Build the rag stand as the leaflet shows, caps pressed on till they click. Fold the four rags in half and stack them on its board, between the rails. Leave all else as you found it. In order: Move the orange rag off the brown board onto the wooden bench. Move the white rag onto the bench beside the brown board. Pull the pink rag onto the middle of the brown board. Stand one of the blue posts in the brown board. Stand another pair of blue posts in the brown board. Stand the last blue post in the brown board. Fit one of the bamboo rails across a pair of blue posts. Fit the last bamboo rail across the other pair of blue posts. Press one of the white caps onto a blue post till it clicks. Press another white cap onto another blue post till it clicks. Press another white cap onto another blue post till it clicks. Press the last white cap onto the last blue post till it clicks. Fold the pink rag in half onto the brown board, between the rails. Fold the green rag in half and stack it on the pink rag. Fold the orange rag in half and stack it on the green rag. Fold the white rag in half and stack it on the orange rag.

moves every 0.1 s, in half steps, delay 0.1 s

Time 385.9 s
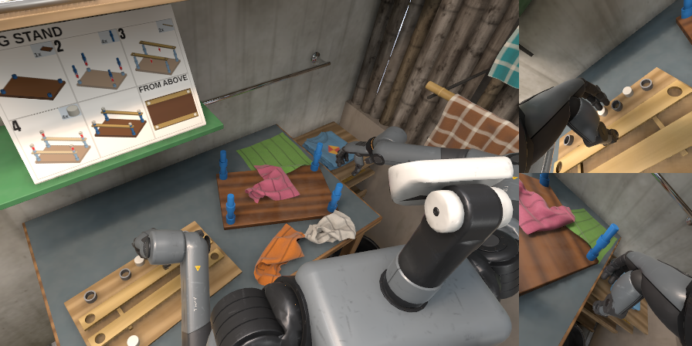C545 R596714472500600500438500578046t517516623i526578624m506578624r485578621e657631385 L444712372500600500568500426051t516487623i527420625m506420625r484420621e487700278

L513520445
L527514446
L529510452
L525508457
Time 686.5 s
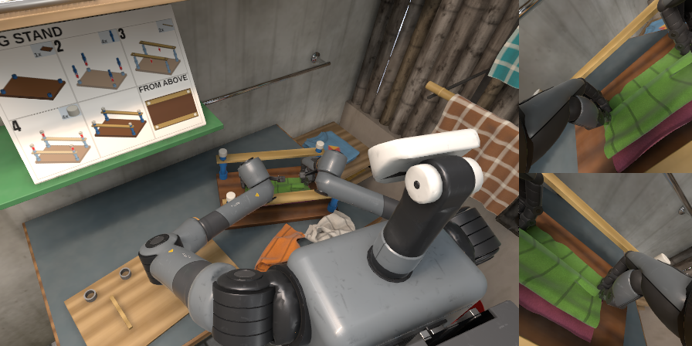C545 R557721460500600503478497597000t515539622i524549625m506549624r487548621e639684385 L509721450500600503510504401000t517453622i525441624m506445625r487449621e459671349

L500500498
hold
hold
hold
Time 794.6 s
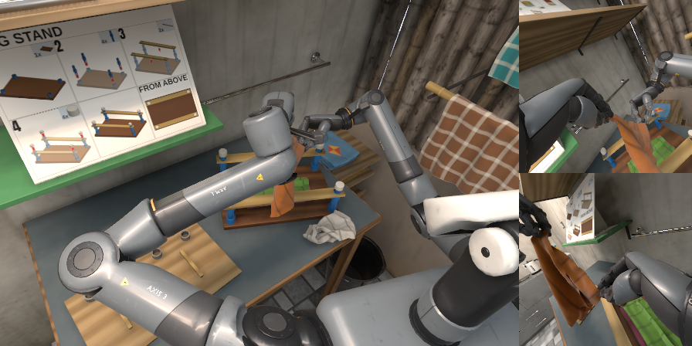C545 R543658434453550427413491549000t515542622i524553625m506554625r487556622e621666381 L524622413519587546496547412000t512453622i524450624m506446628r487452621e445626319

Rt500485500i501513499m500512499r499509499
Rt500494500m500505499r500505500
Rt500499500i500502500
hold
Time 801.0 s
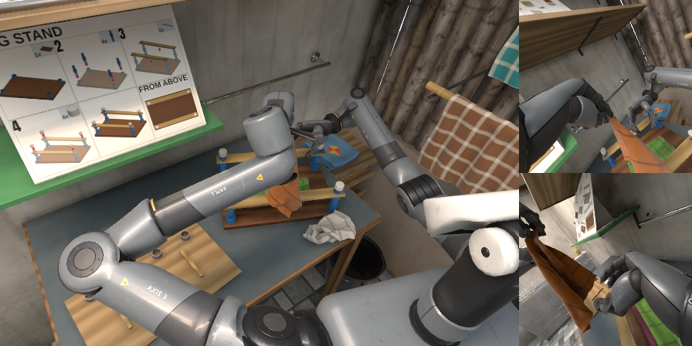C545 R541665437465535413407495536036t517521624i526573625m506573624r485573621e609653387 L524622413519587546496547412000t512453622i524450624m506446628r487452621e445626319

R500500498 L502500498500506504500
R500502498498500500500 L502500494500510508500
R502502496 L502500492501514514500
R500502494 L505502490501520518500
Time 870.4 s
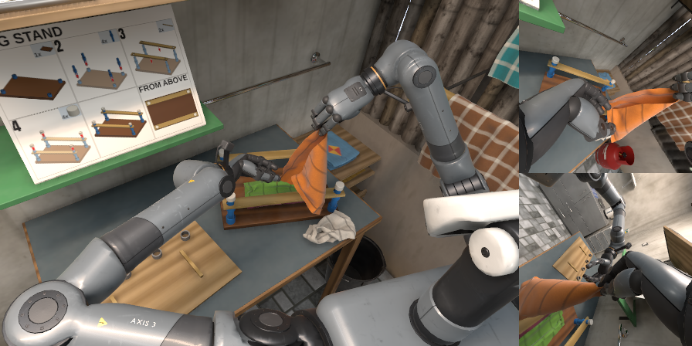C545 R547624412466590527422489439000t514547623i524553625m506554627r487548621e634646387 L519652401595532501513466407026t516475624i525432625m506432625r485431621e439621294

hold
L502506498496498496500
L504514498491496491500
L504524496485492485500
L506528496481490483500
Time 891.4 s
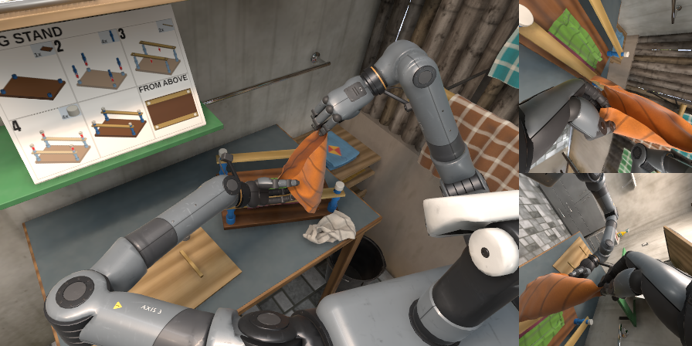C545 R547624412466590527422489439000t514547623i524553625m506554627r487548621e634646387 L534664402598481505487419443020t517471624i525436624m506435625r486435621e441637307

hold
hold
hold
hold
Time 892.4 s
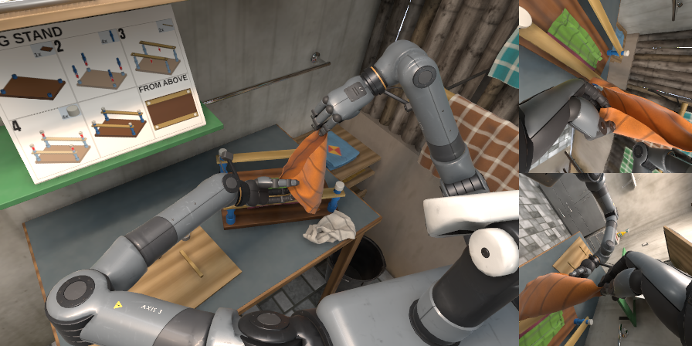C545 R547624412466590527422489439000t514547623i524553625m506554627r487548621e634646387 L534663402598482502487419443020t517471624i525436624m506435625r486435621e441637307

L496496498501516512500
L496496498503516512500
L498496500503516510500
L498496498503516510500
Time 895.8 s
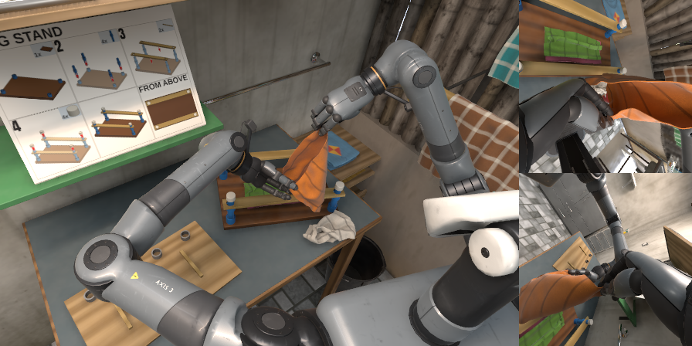C545 R547624412466590527422489439000t514547623i524553625m506554627r487548621e634646387 L533662399588517456487419443000t517462624i524447626m506449626r487449621e447634323

Lt501484495i499510497m500506497
Lt503473489i499516493m500509495
Lt504467484i498520490m500512493
Li498520491
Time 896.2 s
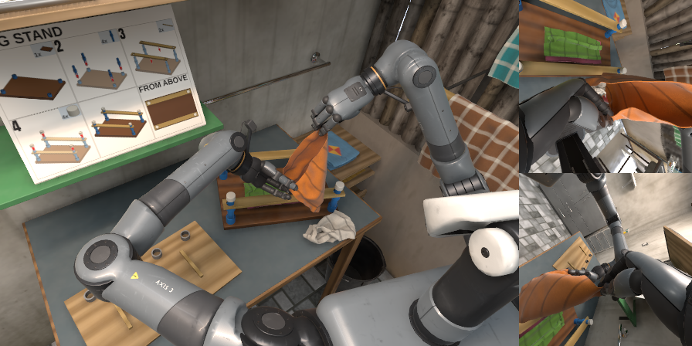C545 R547624412466590527422489439000t514547623i524553625m506554627r487548621e634646387 L533662399588517456487419443000t516461624i524449625m506450626r487452621e447634323

Lm500511494
hold
hold
hold
hold
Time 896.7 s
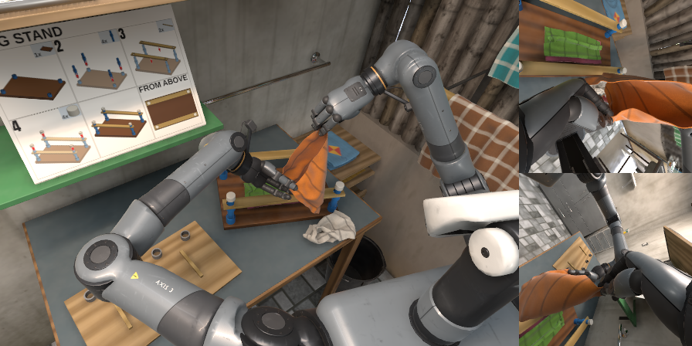C545 R547624412466590527422489439000t514547623i524553625m506554627r487548621e634646387 L533662399588517456487419443000t516461624i524449625m506450626r487452621e447634323

hold
hold
hold
hold
hold
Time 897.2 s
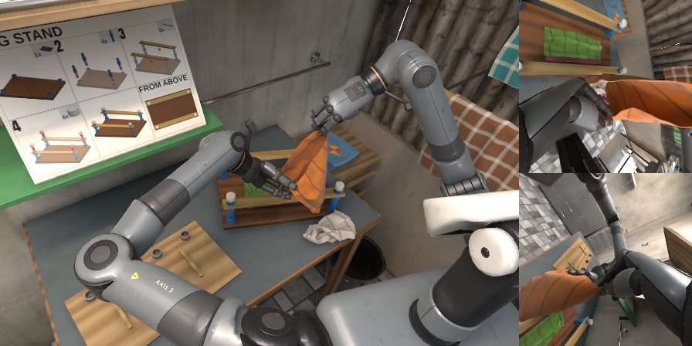C545 R547624412466590527422489439000t514547623i524553625m506554627r487548621e634646387 L533662399588517456487419443000t516461624i524449625m506450626r487452621e447634323

hold
hold
hold
hold
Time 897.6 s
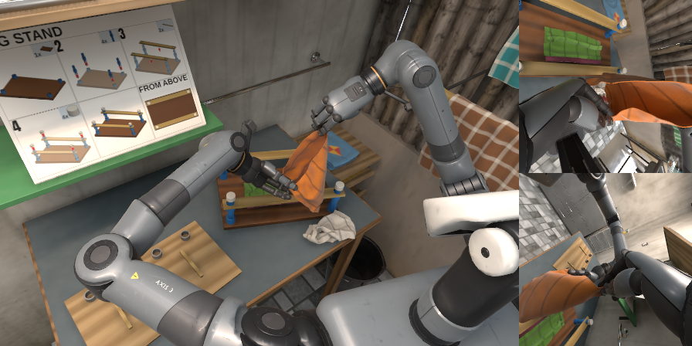C545 R547624412466590527422489439000t514547623i524553625m506554627r487548621e634646387 L533662399588517456487419443000t516461624i524449625m506450626r487452621e447634323

hold
R502500502498506500500 L498496502506504502500
R502500504496514502500 L494492506514506505500
R504502506492522501500 L490488507520508507500
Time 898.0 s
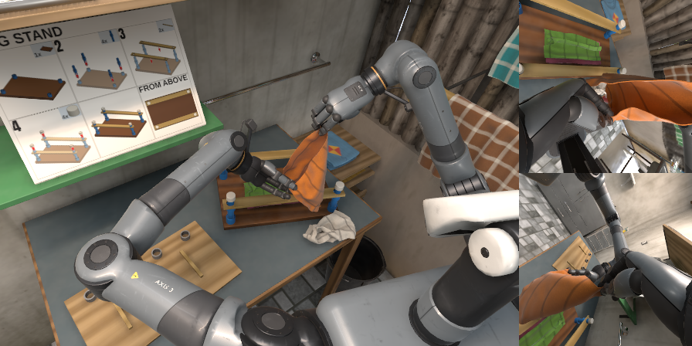C545 R548624412467590527420489442000t514547623i524553625m506554627r487548621e634646387 L532662400587519455487421441000t516461624i524449625m506450626r487452621e447634323

R505502508490528501500 L485486509526508508500e500484500
R507502508490530501500 L485484509527510510500
R507502508490532501500 L485484509527510510500
R505502508490532503500 L485482509527510510500
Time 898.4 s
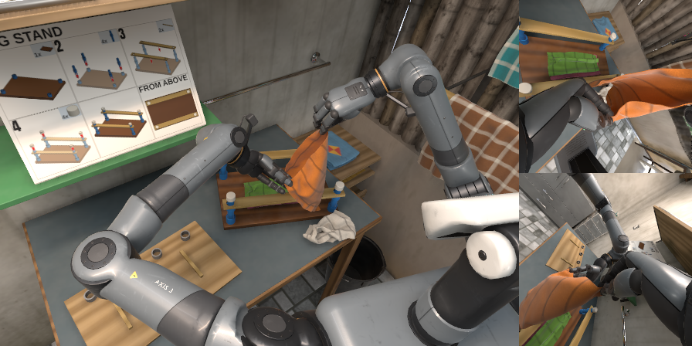C545 R549625414472592527410484460000t514547623i524553625m506554627r487548621e637647386 L529659402582534454487432428000t516460624i524449625m506450626r487452621e446631323

R505504510492530503500 L483484509527510510500
R505504510492530501500 L483484511527510510500
R505504510490532501500 L485484511527510510500
R507504512490532503500 L485482511527510510500
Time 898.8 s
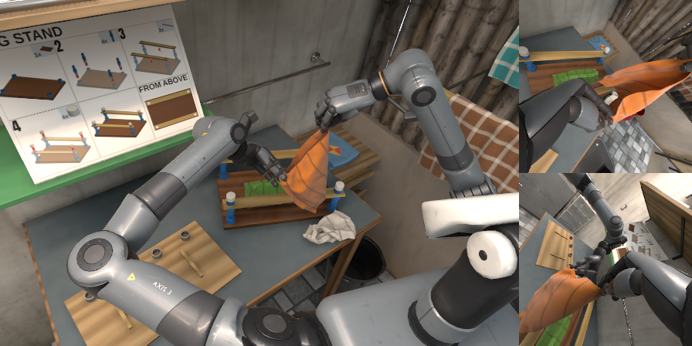C545 R550626416477594526403481484000t514547623i524553625m506554627r487548621e640648385 L525656404576549457486447416000t516460624i524449625m506450626r487452621e446630322

R507504512490530503500 L485482511527508512500
R507506512492530503500 L487482511527508514500
R507506514492532503500 L489480511527506514500
R507506516492532503500 L489480513527506514500
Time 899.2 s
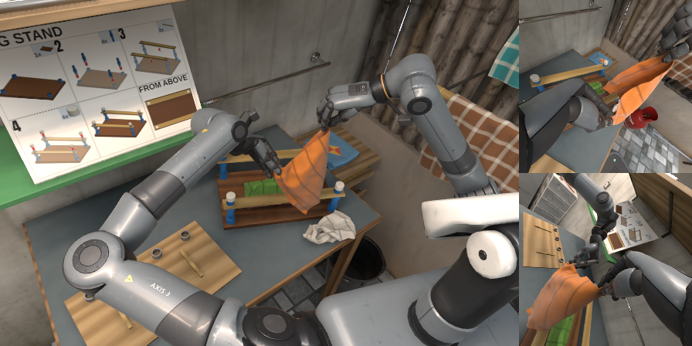C545 R552627419481595524403478508000t514547623i524553625m506554627r487548621e643649384 L522653407568564464484464408000t516460624i524449625m506450626r487452621e445628321

R507506516492532503500 L487480513527504516500
R509508517494530504500 L489480513525504516500
R509508519494530504500 L491480515525502518500e498478494
R511510521494532506500 L493480518525500520500e498478494
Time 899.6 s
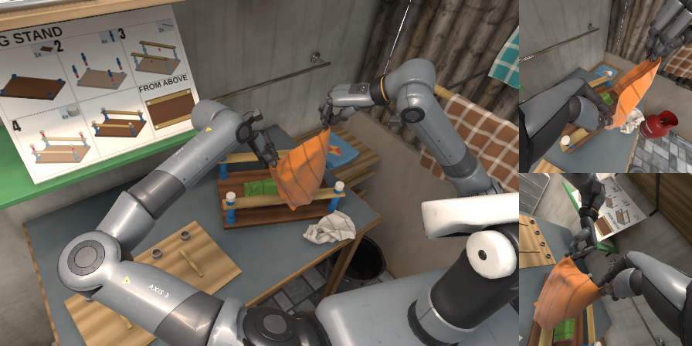C545 R554629423484596523408477532000t514547623i524553625m506554627r487548621e645649383 L519649410558577476484481403000t516460624i524449625m506450626r487452621e445626319

R511510521494532506500 L493478518525498520500
R509510521496532504500 L493480518523498519500
R507510522496532504500 L493480520523498519500
R507510522496532504500 L495478520523496519500
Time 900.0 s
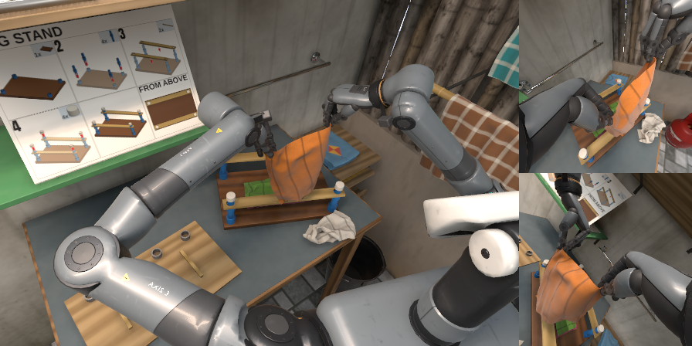C545 R556631428486596522420475554000t514547623i524553625m506554627r487548621e647649382 L517645415546589491487497401000t516460624i524449625m506450626r487452621e445622319

R509510523496532504500 L495480520523494521500
R509508523496532504500 L495482524521492523500
R509510523496532504500 L496482526519490523500
R507510522496532504500 L496486528515488523500
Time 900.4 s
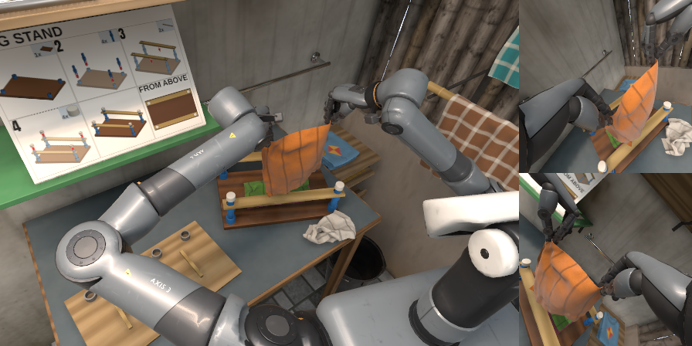C545 R558633433488597522436476573000t514547623i524553625m506554627r487548621e646649382 L515641421530595508491511401000t516460624i524449625m506450625r487452621e446620320

R506510524496532504500 L496488530513486523500
R506510524496532502500 L496490534511482523500
R506512526496532502500 L498492538507480522500
R504514536496532502500 L495498546505480522500
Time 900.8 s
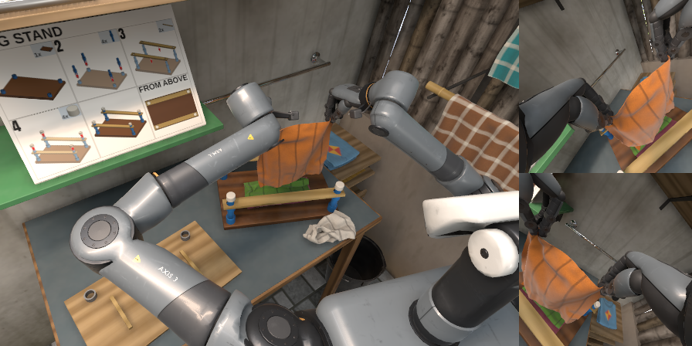C545 R559635438491597521456477587000t514547623i524553625m506554627r487548621e644649383 L513638428512598518500519402000t516460624i524449625m506450625r487452621e449618326

R501518546496530502500 L495504556503482518500t505469485
R495518556498522500500 L492512562501488512500e533494542
R492520562500512500500 L488516559502494506500e528498534
R491518556500506500500 L489516553
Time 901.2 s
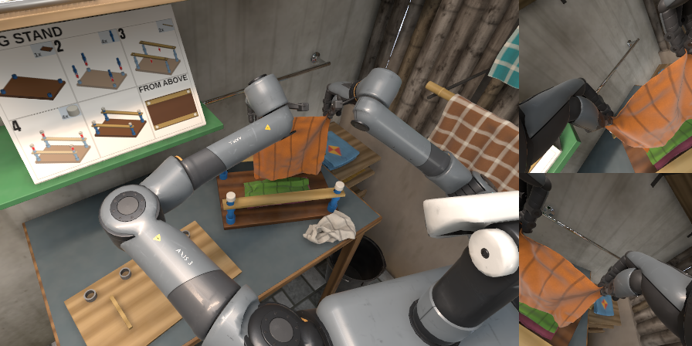C545 R559639449494598520473479594000t514547623i524553625m506554627r487548621e639647385 L512640440499598520509520402000t516460624i524449625m506451625r487452621e456617336

R491516546 L491516546
R492512536 L494512534
R496508526 L495506524
R499504512 L497502512502498500500
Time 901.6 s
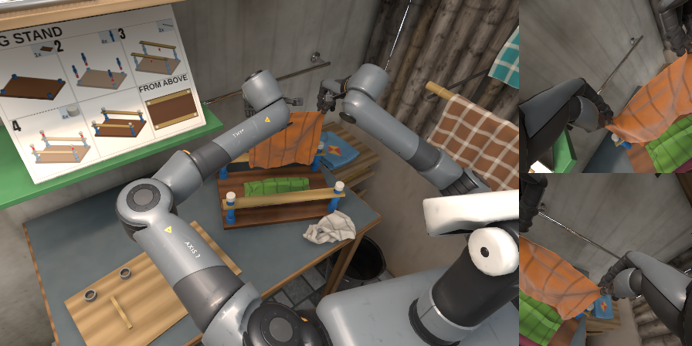C545 R557643459495598520475480595000t514547623i524553625m506554627r487548621e634646387 L509643450498598520509521403000t516460624i524449625m506451625r487452621e461619342

hold
hold
hold
hold
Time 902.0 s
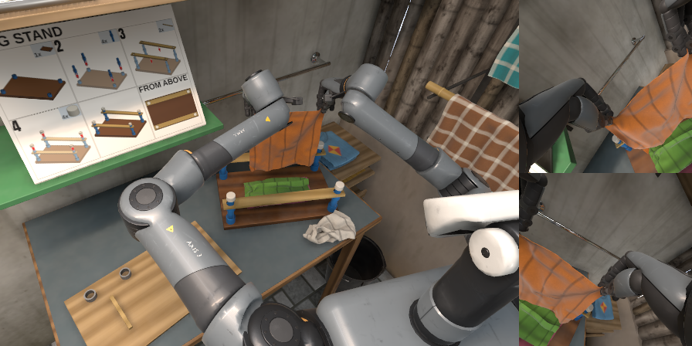C545 R557643460495598520475479595000t514547623i524553625m506554627r487548621e634646387 L509643450498598521510521403000t516460624i524449625m506451625r487452621e461619342

hold
hold
hold
hold
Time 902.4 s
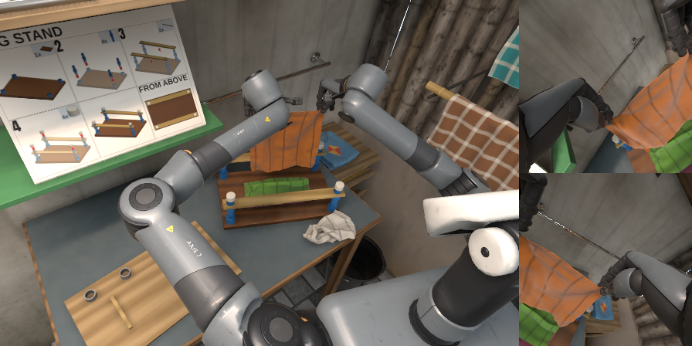C545 R557643460495598520475479595000t514547623i524553625m506554627r487548621e634647387 L509643450498598521510521403000t516460624i524449625m506451625r487452621e461619342

hold
hold
hold
hold
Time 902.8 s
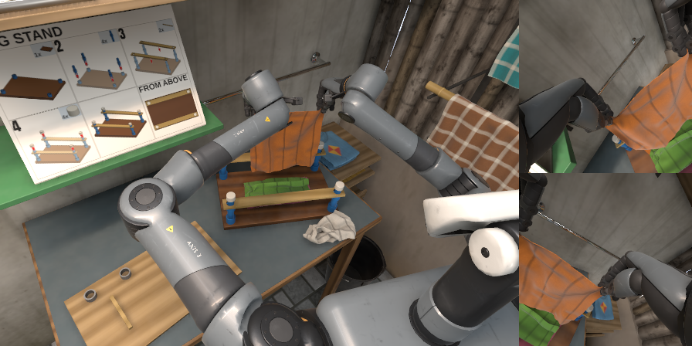C545 R557643460495598520475479595000t514547623i524553625m506554627r487548621e634647387 L509643450498598521510521403000t516460624i524449625m506451625r487452621e461619342

hold
hold
R498502504 L498504504498500500500
R498508508498500500500 L496508508
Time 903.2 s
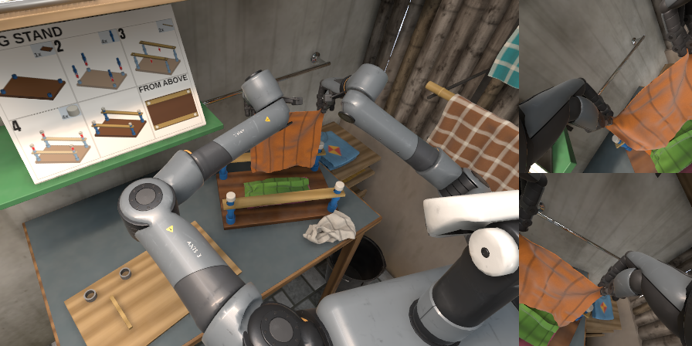C545 R557643460495598520475479595000t514547623i524553625m506554627r487548621e634647387 L509643450498598521510521403000t516460624i524449625m506451625r487452621e462619342

R499514512496502500500 L493514512496498500500
R499518516494502498500 L493518516494498500500
R497518518 L493518518494498500500
R497518518496502500500 L493518516496498500500
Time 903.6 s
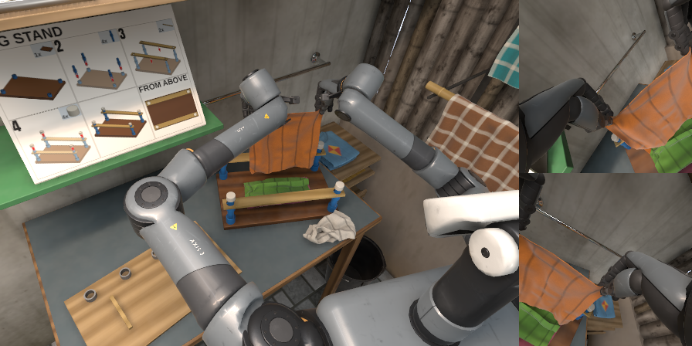C545 R557646463496598517475483595000t514547623i524553625m506554627r487548621e632646387 L508646453498598517511517402000t516460624i524449625m506451625r487452621e463620344

R499518518494502500500 L491518515496498500500
R499518516494500498500 L491518515494498500500
R499520516494502498500 L491518515494496502500
R499520516494502500500 L493520514494496502500
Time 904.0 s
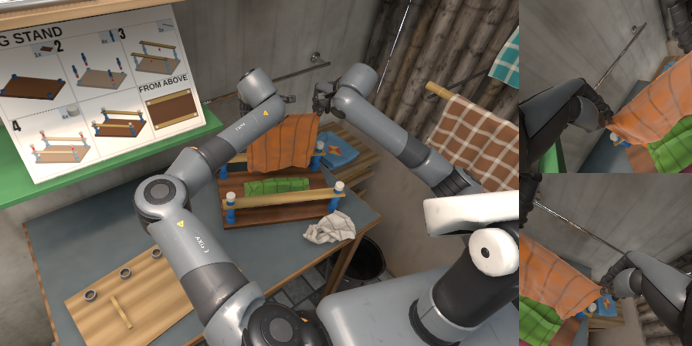C545 R556650466497599513476487596000t514547623i524554625m506554627r487548621e630646388 L506650456498599513513513402000t516460624i524449625m506451625r487452621e466621346

R499520514496502500500 L493522512496498500500
R499522512496502498500 L493522512496498500500
R499522510496502498500 L493522512494498500500
R499522512496502500500 L495522512494498500500
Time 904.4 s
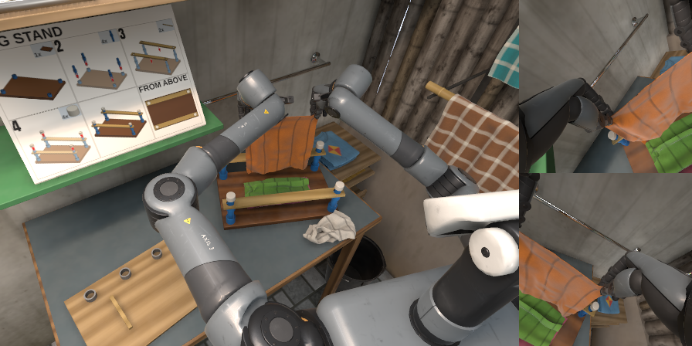C545 R556655469498600509477491597000t515547623i524554625m506554627r487548621e627646388 L505655459498600509514509401000t516460624i524449625m506451625r487452621e469623349

R501522514496502500500 L495522512
R501522512496502498500 L495522512498498500500
R499520512 L495520512
R499516510498500500500 L493518510498500500500
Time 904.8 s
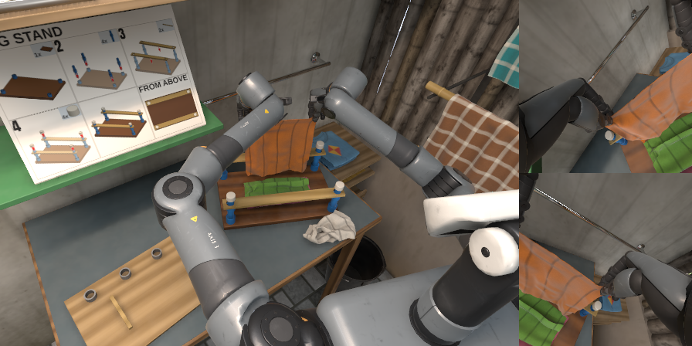C545 R555660472499600506478494597000t515547623i524554625m506554627r487548621e625647388 L505660462499600506515506401000t516460624i524449625m506451625r487452621e472624351

R500512508 L496514508
R502508506 L496508504
L496504502
hold
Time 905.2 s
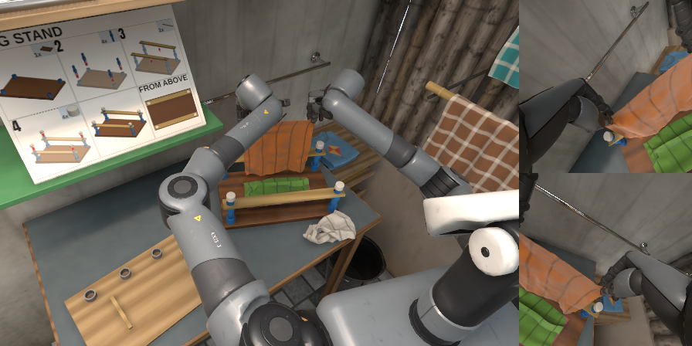C545 R555663473498600505478495597000t515547623i524554625m506554627r487548621e623647389 L505663463499600505515505401000t516460624i524449625m506451625r487452621e474626352

hold
hold
hold
hold
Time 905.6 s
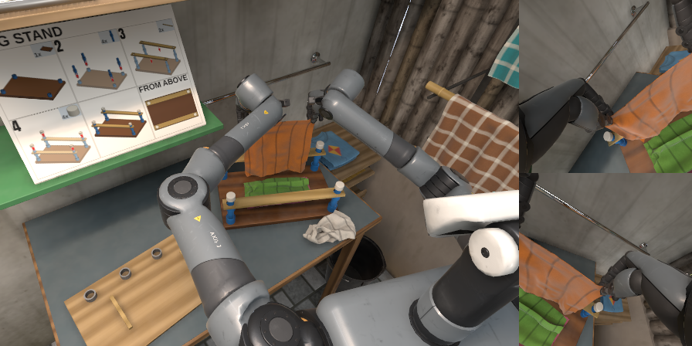C545 R555663473498600505478494597000t515547623i524554625m506554627r487548621e623647388 L505663464499600505515505401000t516460624i524449625m506451625r487452621e474626352

hold
hold
hold
hold
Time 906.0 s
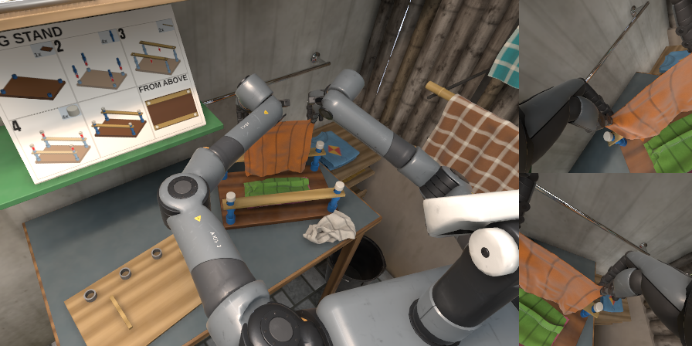C545 R555663473498600505478494597000t515547623i524554625m506554627r487548621e623647388 L505663464499600505515505401000t516460624i524449625m506451625r487452621e474626352

hold
hold
hold
hold
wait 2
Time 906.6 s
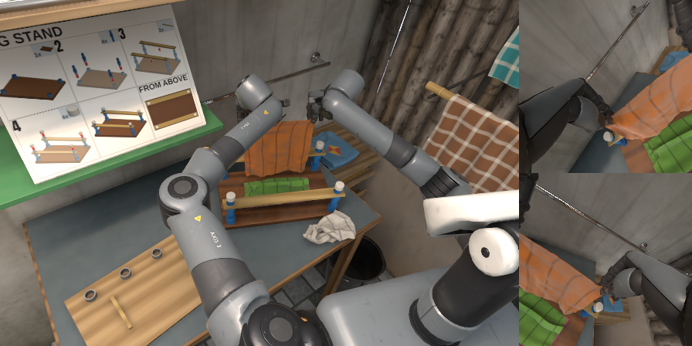C545 R555663473498600505478494597000t515547624i524554625m506554627r487548621e623647388 L505663464499600505515505401000t516460624i524449625m506451625r487452621e474626352

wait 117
R500504500 L496504500
R500510502 L496508500
R500516500500500498500 L498514500
R500518500 L498518500500498500500e496500498
